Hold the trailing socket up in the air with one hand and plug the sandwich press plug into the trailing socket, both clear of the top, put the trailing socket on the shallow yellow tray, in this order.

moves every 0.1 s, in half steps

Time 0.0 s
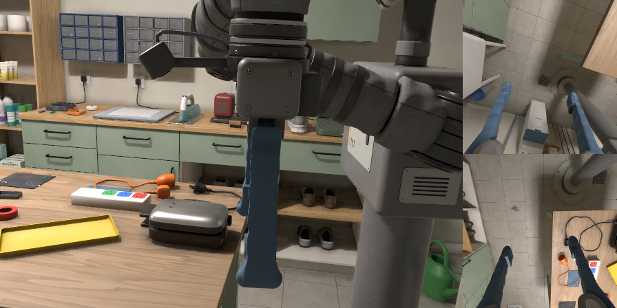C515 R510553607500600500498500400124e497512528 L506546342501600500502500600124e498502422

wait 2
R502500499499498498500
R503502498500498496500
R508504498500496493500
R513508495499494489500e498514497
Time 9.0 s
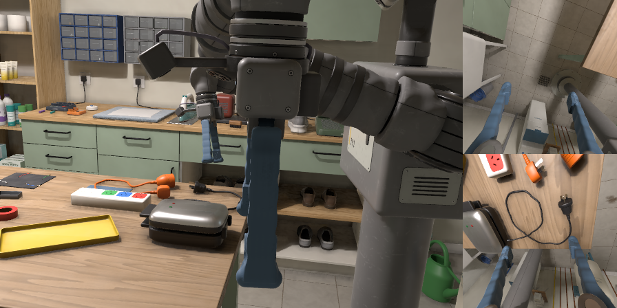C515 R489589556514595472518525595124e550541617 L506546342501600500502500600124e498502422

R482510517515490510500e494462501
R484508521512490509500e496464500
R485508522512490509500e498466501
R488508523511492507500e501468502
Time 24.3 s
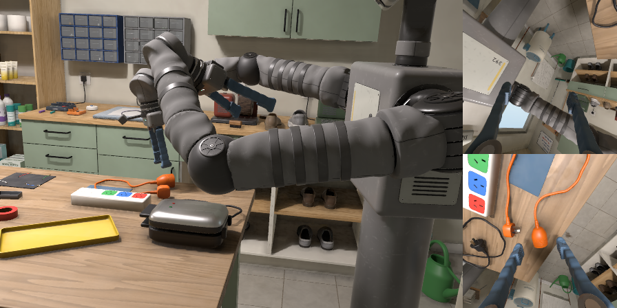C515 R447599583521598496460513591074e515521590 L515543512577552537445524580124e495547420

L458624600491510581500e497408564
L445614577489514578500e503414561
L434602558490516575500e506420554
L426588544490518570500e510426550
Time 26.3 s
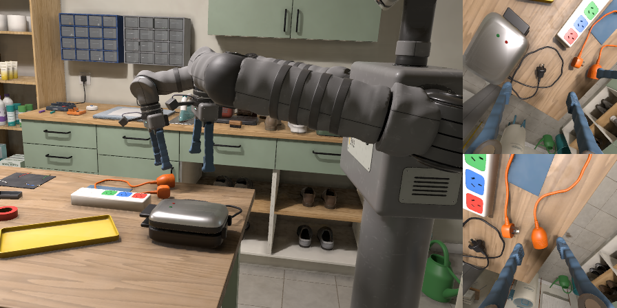C515 R448601583521598496460513591067e516521591 L481582531496600509467490594113e499516443

R513560495 L496564509495500499460
R515568494 L496578509495500499460
R514562497 L494584510495498499470
R510548497 L494586510495498499500
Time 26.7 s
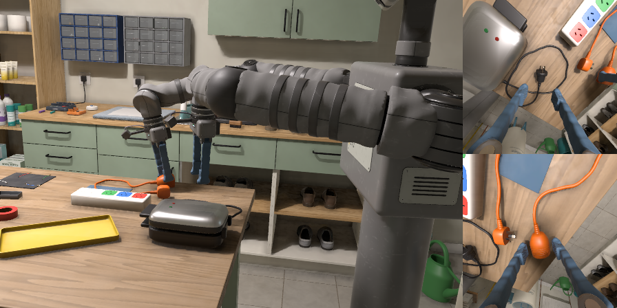C515 R450612582522598496460513591054e516526592 L481595533497600506467494594054e500523447

R506532499 L496586509
R503518501 L496584509497500499500
L496582505
L498576504
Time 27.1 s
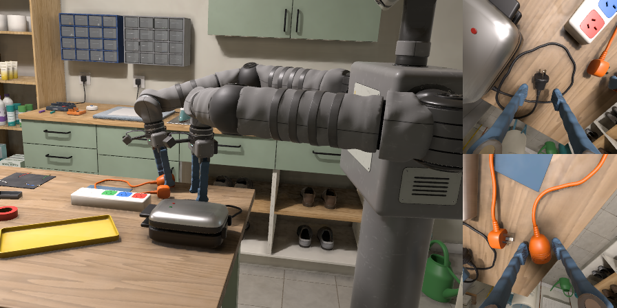C515 R451615582521598496460513591054e517528593 L480609534498600504466496594054e501531451

L499566503
L499550503
L501532502
L500518500
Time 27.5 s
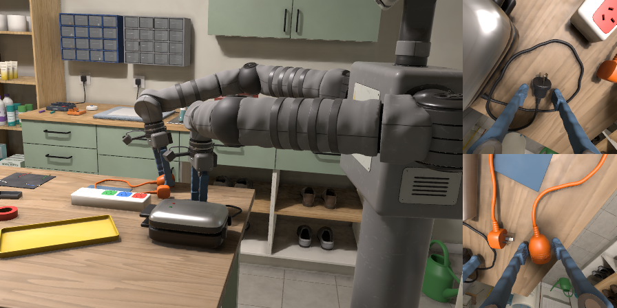C515 R451615582521598496460513591054e517528593 L480617535498600504466496594054e502537452

hold
hold
R500500500500500500460 L500500500500500500460
R500500500500500500460 L500500500500500500460
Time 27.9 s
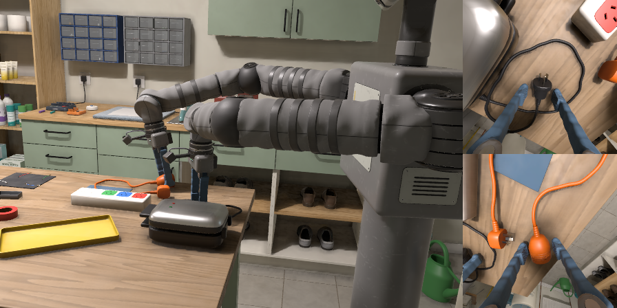C515 R451615582521598496460513591054e517528593 L480618535498600504466495594054e502537452

R500500500500500500460 L500500500500500500460
L500500500500500500460
R500500500500500500460 L500500500500500500474
R500500500500500500490
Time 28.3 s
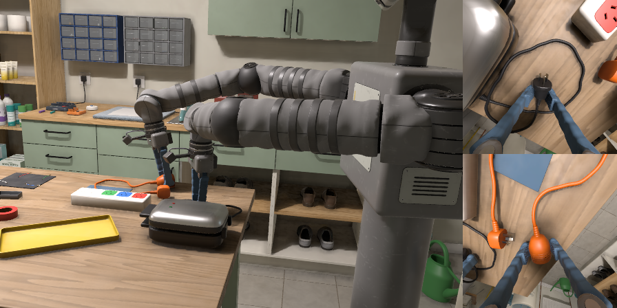C515 R451615582521598496460513591043e517528593 L480618535498600504466495594025e502537452

R500500500500500500490
R500500500500500500490
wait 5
R500488500 L500490500
R501474497 L500478500
R500450496503502501500 L499458498498502501500e497480499
R500434491505508501500 L498444497497504502500
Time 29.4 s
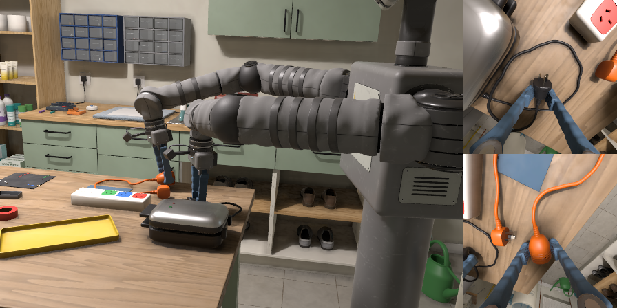C515 R451612582521598496460512591043e517526593 L480615534498600504467496594025e502535452

R500430484508518502500 L496434493494510506500
R499434475511526503500 L492430491489516509500
R499444466515534503500 L489436485486522512500
R500452461518540503500 L487444482483526514500
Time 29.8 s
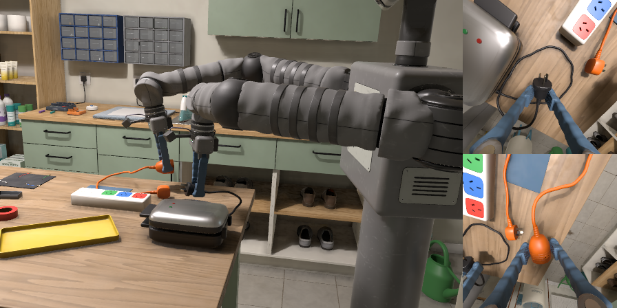C515 R451601579519598499472506596043e519520594 L479603533493600500474499597025e502527453

R499458459521542504500 L485448478482530517500
R499460459519542505500e494466485 L485450478480532518500
R499460459519542505500 L484450479479532519500
R499460459519544505500 L484452479478532517500
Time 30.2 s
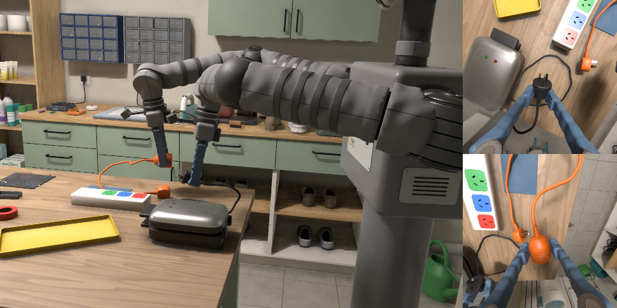C515 R451594572517598506496494600043e518515592 L476595530482598491492507599025e504518454

R501460458521544504500 L484454477478532517500
R500460456521544504500 L483456475480532518500
R501464453520544502500 L484464468480532518500
R503466450519542505500 L484472463480532518500
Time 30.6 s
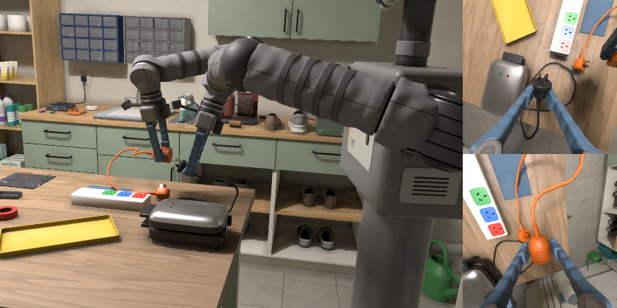C515 R451587564517598514522483596043e515510588 L473588526470594485509519598025e506509455

R505474444519542505500 L484484456479532516500
R507476440521542504500 L486492451480532518500
R508478438521544504500 L485498446480532518500e493472467
R509480435521544504500 L484500444480532518500
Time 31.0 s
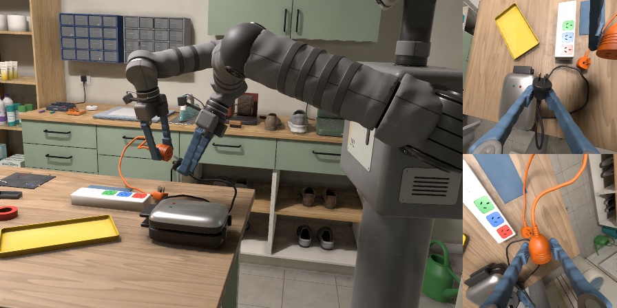C515 R452583555519596521545473585043e512507581 L471586518457588481524531592025e506503451

R509480435519544505500 L486502443478532517500
R509482435519542505500 L486500443478532517500
R509480435519544505500 L486502443479532516500
R511480434521544504500 L484502444480532518500
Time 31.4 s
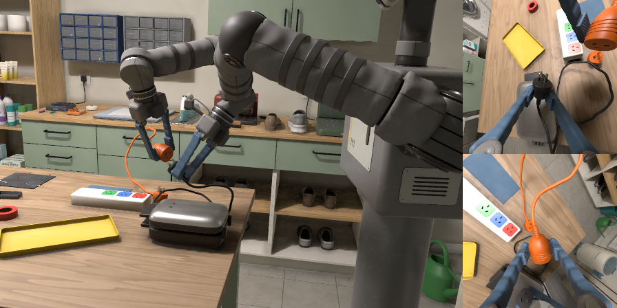C515 R453580544522594526566466567043e508505573 L468586508445581480536545582025e505498445

R509480435521544504500 L485502446480532518500
R511482434521542504500 L487500445480532518500
R510482437521542504500 L487500445480532518500
R512480436519542505500 L487500445479532516500e502476471
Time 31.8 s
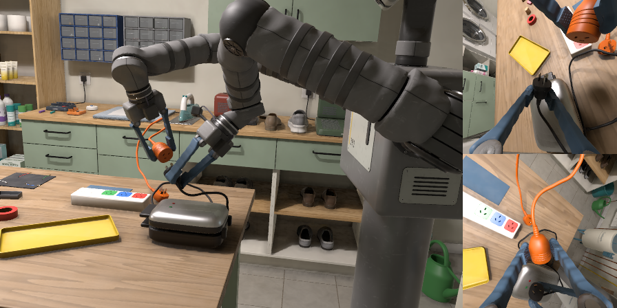C515 R455577533527591531581461544043e504504562 L466586499433572484545557568025e505493440

R509480435519544505500 L487500452481528515500
R509482435519542505500 L486500460483526514500
R509484439518538503500 L488496475486520512500
R510488448515532503500 L490494490491514508500
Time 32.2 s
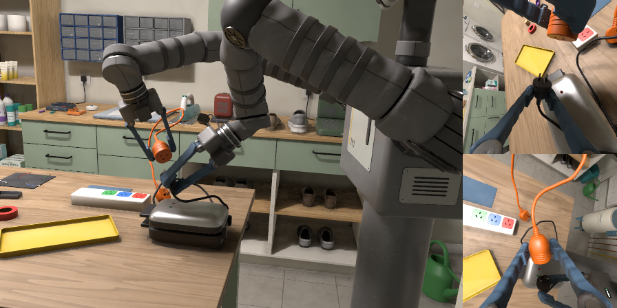C515 R456573522532588534590460519043e501503551 L464586492425565488549567555025e506490437

R508494461511522503500 L490490503494508506500
R506498471505514501500 L492488514
R504502479 L494490517
R504504486 L496492516
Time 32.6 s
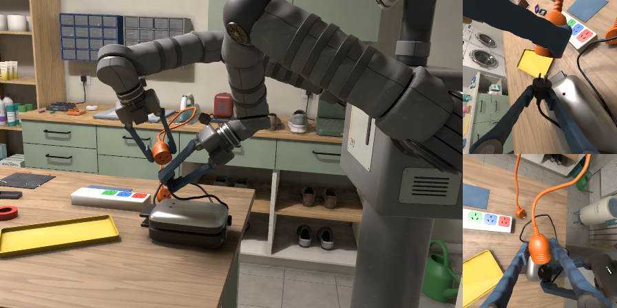C515 R458573517535587535592461507043e500503545 L462584494423563489549570552025e507488438

R503504489 L497494511
L497496506
hold
hold
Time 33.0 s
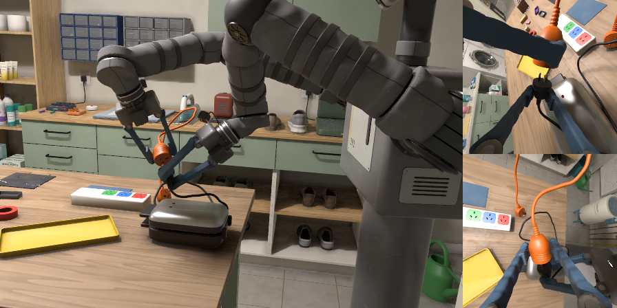C515 R458573515535587535592461507043e500504545 L462583495423563489549570552025e507488439

hold
R500500500
L498496504
L496494509499502498500
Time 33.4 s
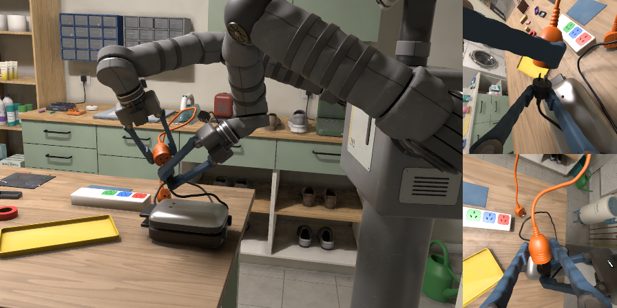C515 R458573515535587535592461507043e500504545 L462583495423563489549570552025e507488439

L495492512
L494492510497502499500
L494492510
L494492510
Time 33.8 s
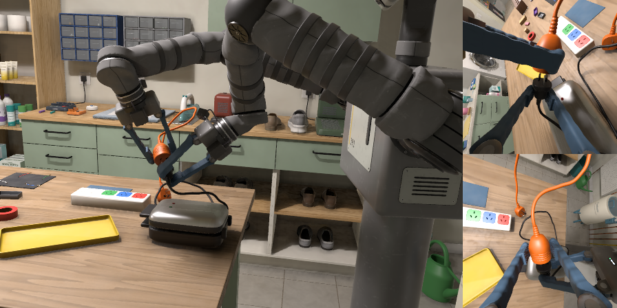C515 R458573515535587535592461507043e499504545 L461582497423563489550570551025e508488440

L495492512
L495492512
L496494514
L496494514
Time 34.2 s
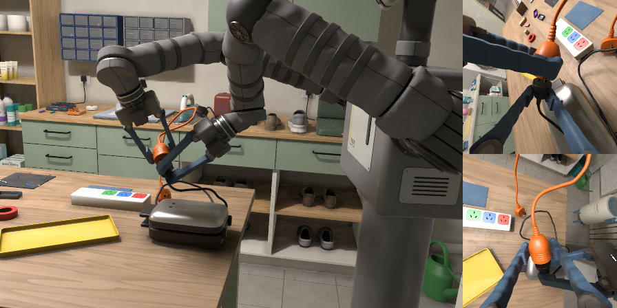C515 R458573515535587535592461507043e500504545 L460581499423563489550570550025e508488441

L496494514
L496492514
L496492514
L496490516
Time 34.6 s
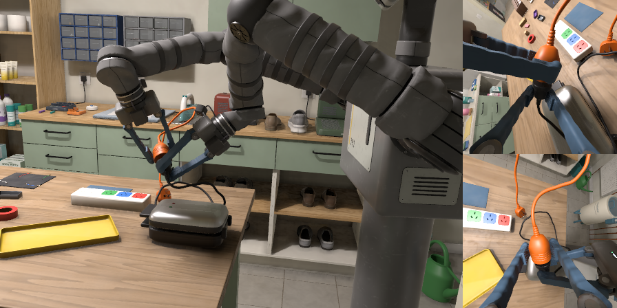C515 R458573516535587535592461507043e500504545 L460580501423563488550570550025e508488442

L494490517500502500500
R503502494 L495488519
R505504488 L495490519
R506508483 L495488519
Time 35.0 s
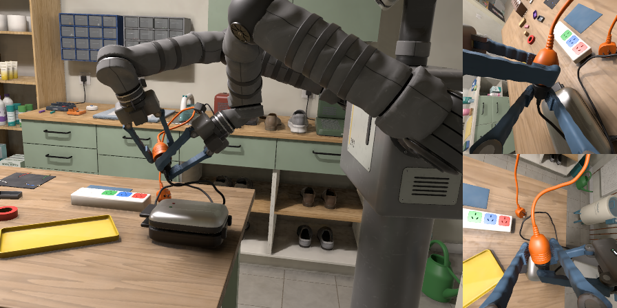C515 R457573516534587535592461507043e500503545 L459579502424564488551570550025e509488443

R509510479 L494486522
R509510476 L493486525
R511510475 L494484526
L495486524
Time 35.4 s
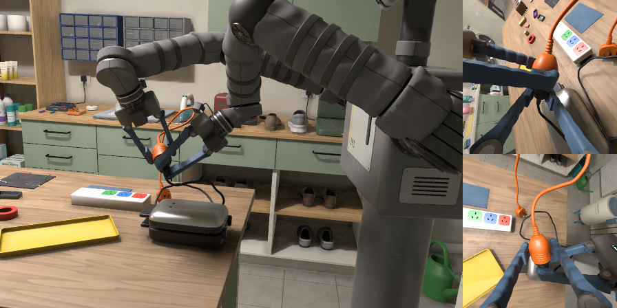C515 R458574515534587536592461506043e499504544 L459579503424564486550570550025e509488444

hold
R510508481 L497486523
R508506486 L498488517
R506504490 L499490514
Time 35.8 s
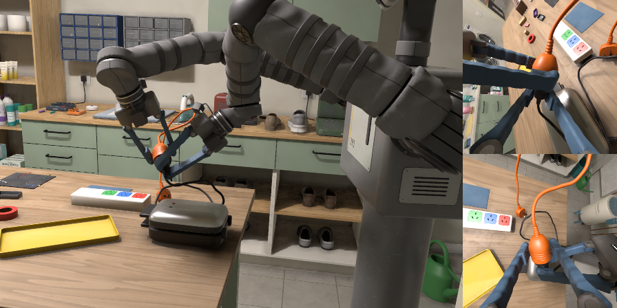C515 R458574515534587536592461506043e499504544 L459579503424564486550570550025e509489444

R506500494 L500492509
R503498498 L502494503
L502498499
R501500497 L501500495
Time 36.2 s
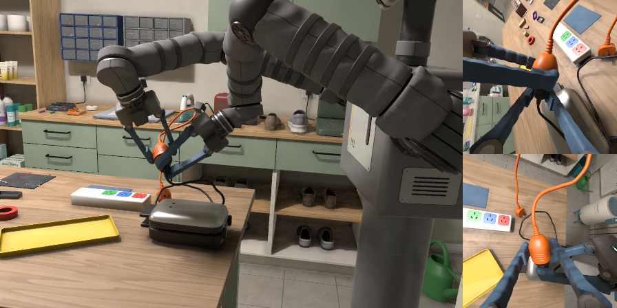C515 R458573516535587535592461507043e500504544 L459579503424564488551570550025e509488443

L501502495
hold
hold
L501500502
L500498504500500500537
